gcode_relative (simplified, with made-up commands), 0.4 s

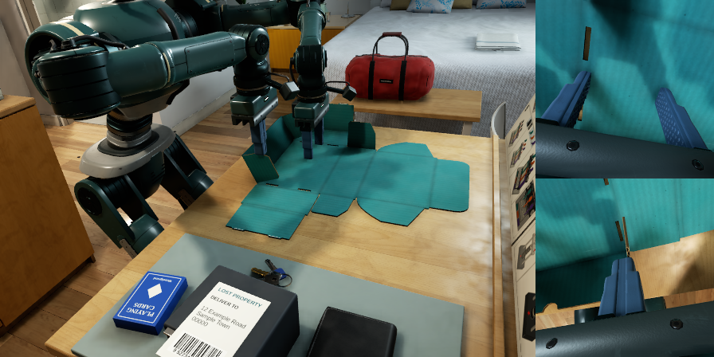R 400 -117 90, 1 1 -100, 0 -100 -1, 0. L 452 60 15, 1 0 -100, 0 -100 0, 68. Base. Camera 743 -763 450, -39 77 -51, 91 41 -8

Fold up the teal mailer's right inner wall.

T1 G91 G1 X6.3 Y-59.9 Z2.8 A0.0 B0.0 C0.0 S0.4
T2 G91 G1 X0.0 Y0.0 Z0.0 A0.0 B0.0 C0.0 S68.0
